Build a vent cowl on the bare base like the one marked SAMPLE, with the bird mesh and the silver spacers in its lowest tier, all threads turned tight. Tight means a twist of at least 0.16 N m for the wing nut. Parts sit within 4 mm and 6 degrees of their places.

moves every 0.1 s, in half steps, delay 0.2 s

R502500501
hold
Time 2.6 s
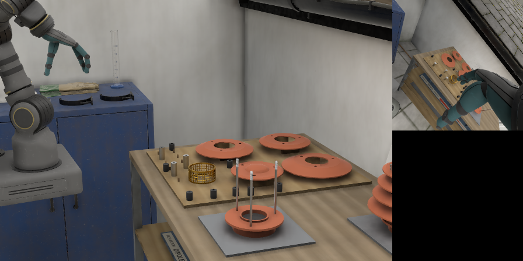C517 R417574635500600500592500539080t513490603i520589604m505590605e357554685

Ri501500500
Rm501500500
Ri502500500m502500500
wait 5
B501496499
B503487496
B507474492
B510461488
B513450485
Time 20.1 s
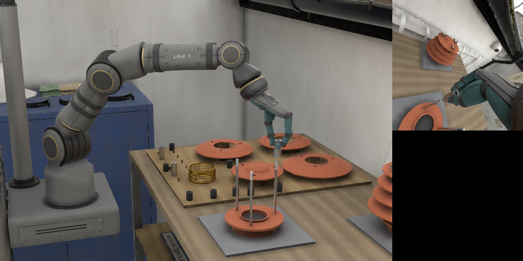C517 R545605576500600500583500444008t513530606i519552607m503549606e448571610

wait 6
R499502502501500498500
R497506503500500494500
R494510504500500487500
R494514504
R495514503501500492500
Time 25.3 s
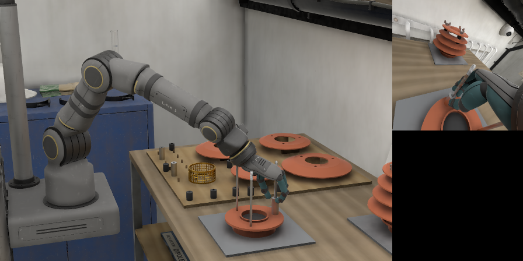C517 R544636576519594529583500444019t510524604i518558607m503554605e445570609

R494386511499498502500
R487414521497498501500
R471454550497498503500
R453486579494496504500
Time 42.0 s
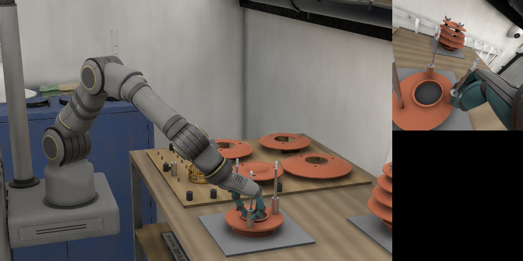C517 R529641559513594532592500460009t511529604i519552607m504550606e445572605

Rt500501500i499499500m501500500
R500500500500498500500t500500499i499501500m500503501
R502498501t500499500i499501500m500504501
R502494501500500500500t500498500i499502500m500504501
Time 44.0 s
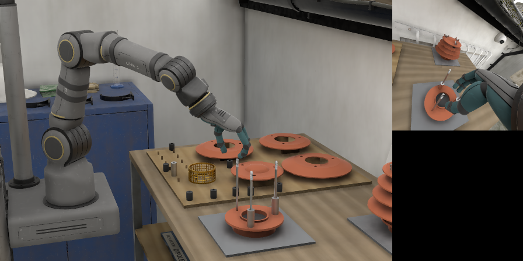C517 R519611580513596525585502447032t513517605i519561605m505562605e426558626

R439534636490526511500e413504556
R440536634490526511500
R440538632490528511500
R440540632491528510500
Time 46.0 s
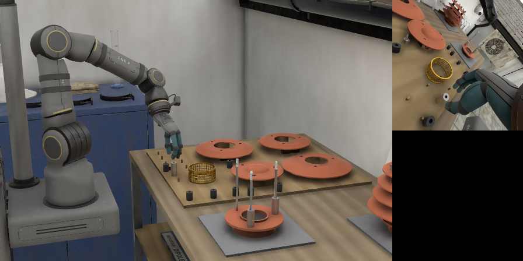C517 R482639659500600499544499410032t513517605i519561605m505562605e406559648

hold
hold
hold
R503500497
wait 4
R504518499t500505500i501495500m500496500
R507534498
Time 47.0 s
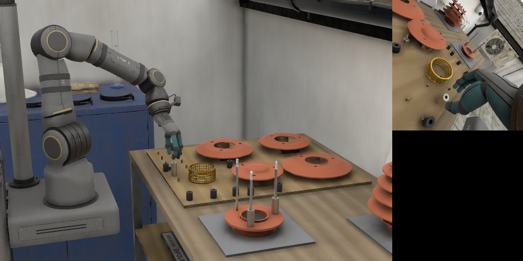C517 R483639659500600500544500410032t513517605i519561605m505562605e406559648

R507548498m500496500
R504546499t500503500i500498500m500499500
R503534499502500501500t500508498i499496499m500497499
Rt500501500i499499500m500499500
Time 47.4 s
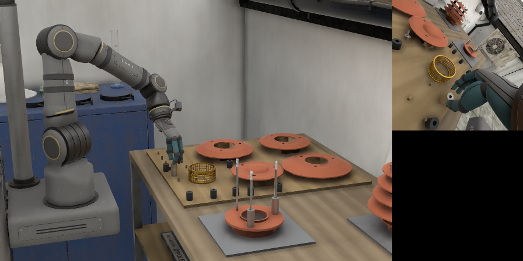C517 R483644658500600499544499410023t513522605i520557605m505558605e410558646

hold
hold
hold
Rt501506500i498496500m498496501
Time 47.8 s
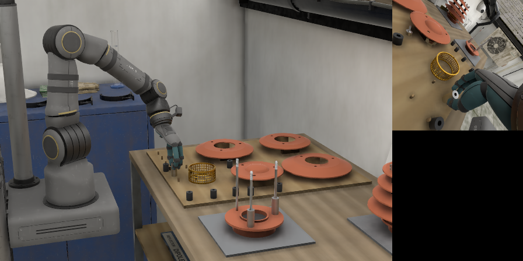C517 R483647658500600500544500410019t513524604i519555605m505557605e415557644

Rt501507500i499496500
Ri499496500m499496501
Rt500505500i500496500m500495500
Rt500508499m500495499
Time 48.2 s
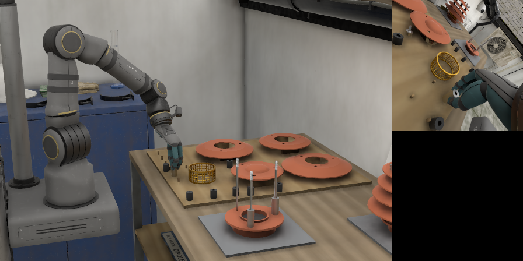C517 R483647658500600500544500410013t513527605i518553606m503554606e415557644

Rt500511498i499496500
Rt501513497
Rt500511497i499495499m501497499
Rt499508498m501495499
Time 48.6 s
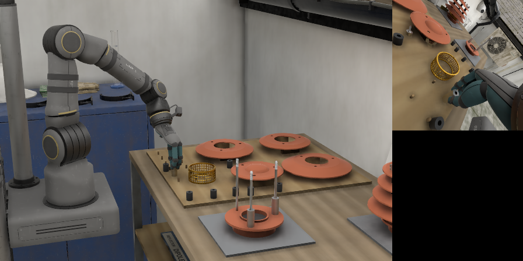C517 R483647659500600500544500410009t513529605i518553607m503550606e415557644

Rt499505498m501494498
hold
hold
R501484498
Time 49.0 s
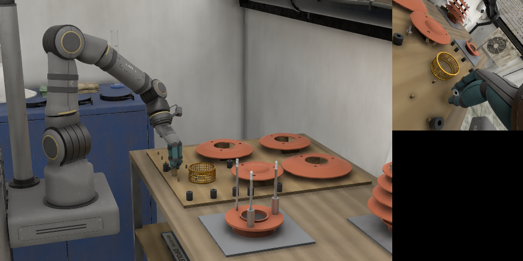C517 R483647658500600500544500410009t512529605i518553607m504548606e415557644

R504466495
R511442480500496500500
R522428459500492500500
R537426430500486500500
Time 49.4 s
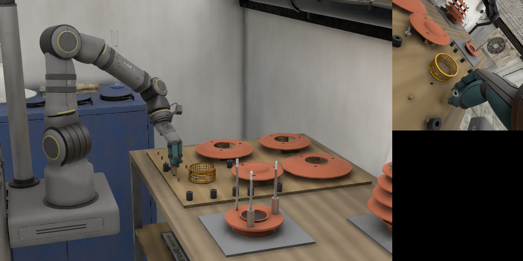C517 R483644658500600500544500410009t512528605i518552607m504548606e412558645

R550432405500482500500
R559438389500478500500
R562442379498476499500
R563444377498476499500
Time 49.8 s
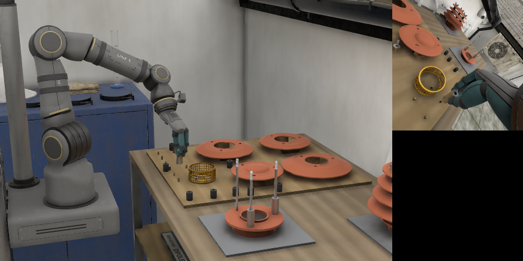C517 R489634648499600501551501414009t512528605i518552607m504548606e403559648

R564444376498476499500
R564446376498476499500
R565446376498476499500
R565446376499476497500
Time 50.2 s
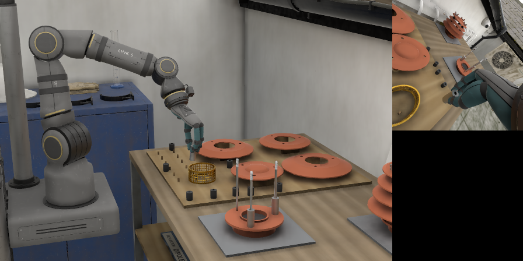C517 R498625629499600501561501421009t512528605i518552607m504548606e404558645

R565446378499476497500
R563446377498478499500
R563444377498476499500
R563444377498476499500
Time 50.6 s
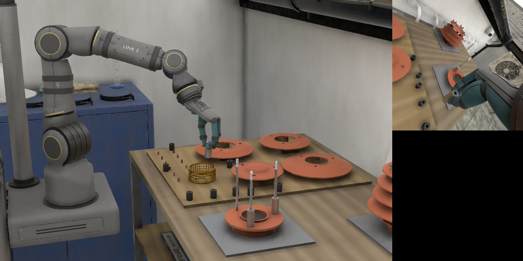C517 R508616610500600500571501430009t512528605i518552607m504548606e411557640

R562446381498476499500
R555454394498480499500
R546464412498484499500
R532482441499488497500
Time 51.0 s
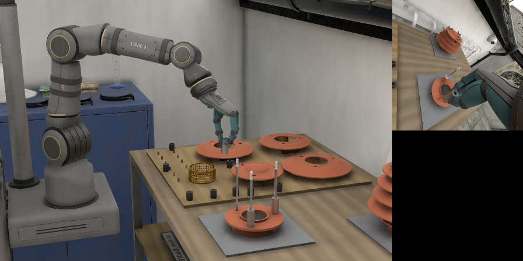C517 R518608592499600500579501439009t512528605i518552607m504548606e420557632

R518498464
R510506482
hold
hold
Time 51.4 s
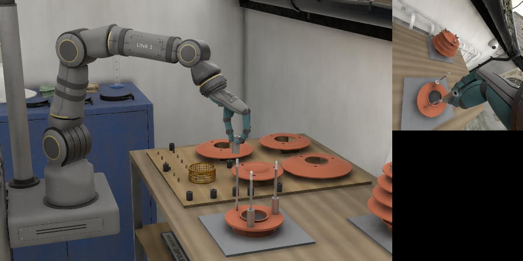C517 R523605582500600500583500444009t512528605i518552607m504548606e427558626

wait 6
R499500502
hold
hold
hold
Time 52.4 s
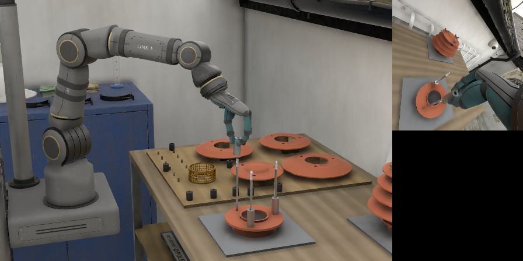C517 R523606581500600499583499444009t512528605i518552607m504548606e428558625

hold
R500502500501500496500
R498506499502500486500
R496510499504500480500
R496512499504500482500
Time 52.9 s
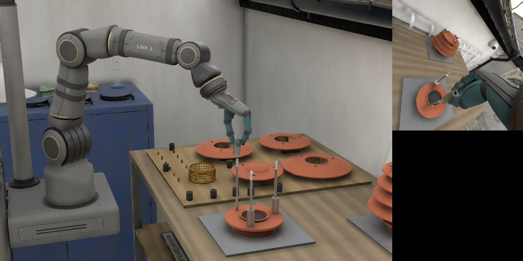C517 R523606582501600500583499444009t512528605i518552607m504548606e428558626

R498514499
R500516500
R500516500
R500514500
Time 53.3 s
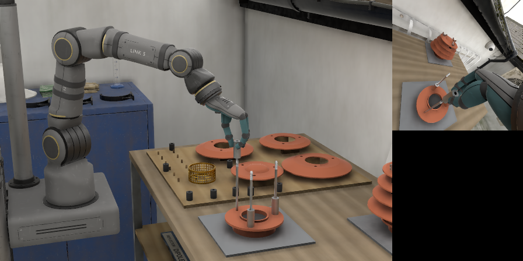C517 R523608582510600501583493444009t512528605i518552607m504548606e425558627

hold
R502504501
hold
hold
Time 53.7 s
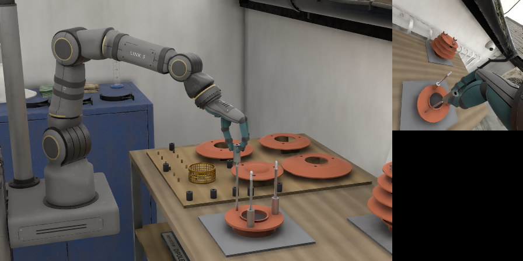C517 R522610581510599501583493444009t512528605i518552607m504548606e424558627

hold
R501514498505500497500
R501534498514498496500
R499564496526498492500
R500586494535498490500
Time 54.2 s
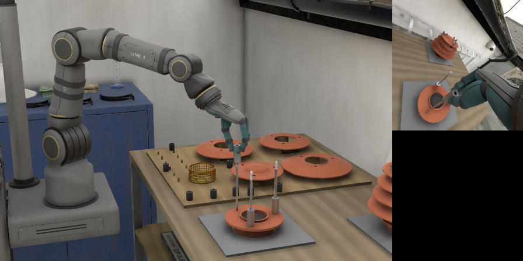C517 R523611582510599502583493444009t512528605i518552607m504548606e425558627

R499594491538498487500
R501592492533498488500t499505498m499500500
R499594496524500491500t500507497
R501596498515500494500t500508497m499500499
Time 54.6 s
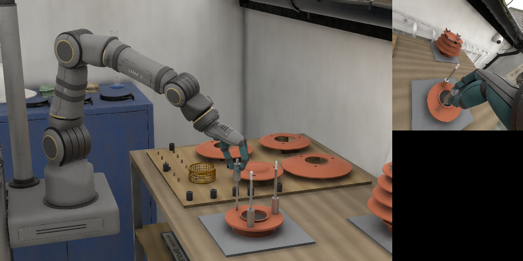C517 R523623581515597520583498445009t512528605i518552607m504548605e427558624

R501584498t501511496e516514463
R501566498504500499500t502513496
R501540498t502512497m501498500
hold
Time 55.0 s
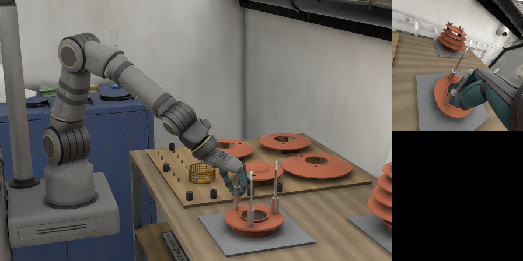C517 R523637581519594528583500445008t511529604i518552607m503549605e430560619

hold
hold
Rt500502500m500499500
Rt501503499m500498499
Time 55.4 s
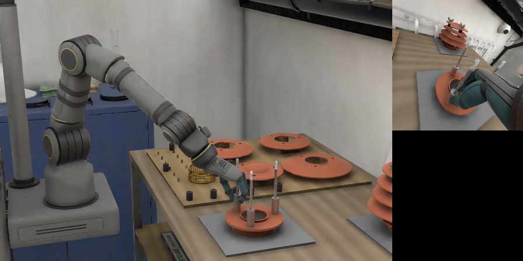C517 R522641581519594528583500445008t511530605i518553607m503549606e431561616

Rt501503499i500497499
Rt500502500i500499500m500499500
R500500500500498500500t500501499i500501500m500501500
Rt500500499i500502500m500502500
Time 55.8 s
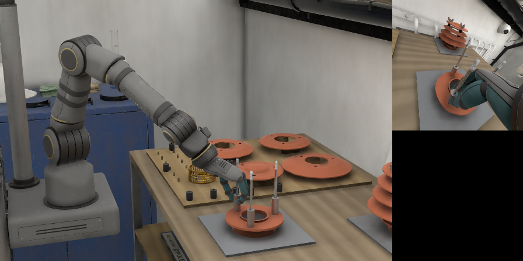C517 R523641581519594529583500445009t511528605i518552606m503548605e431561616

R500494500500500500500t500499500i499502500m500503500
R502478501t500498500i499503500m500504500
R502456501t500495500i500505499m500506500
R502420501t501494500i501505499m501507500
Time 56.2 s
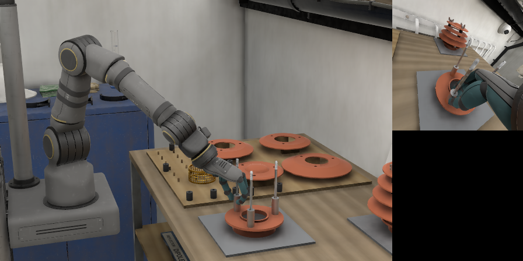C517 R522640581518594529584500445013t511527605i518554607m503551605e431561616

R501388503i502503499
R499368502t501497500i502500500m502503500
R499368504
R496396513497502501500i501499500m501500500
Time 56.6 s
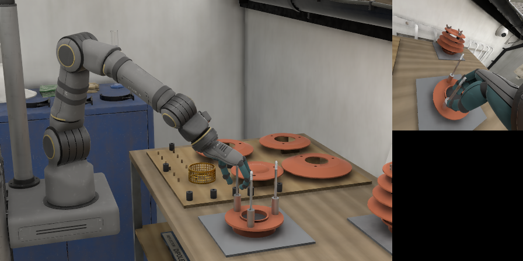C517 R523628581519594528583500445024t512522605i519559606m504557605e429560619

R490432530
R481474565494504504500
R468506597491506508500
R460528624488508511500
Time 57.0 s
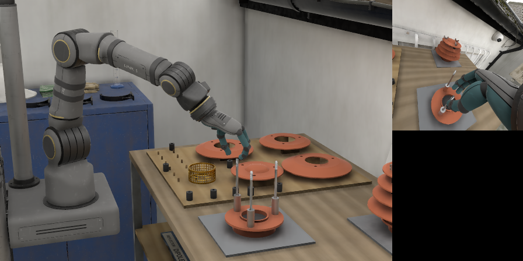C517 R522613583519594527583500444024t512521605i520558606m505558605e425558624

R455538637486508512500
R454542641486510512500
R453544645486510512500e441506578
R453544645486510512500e447512579
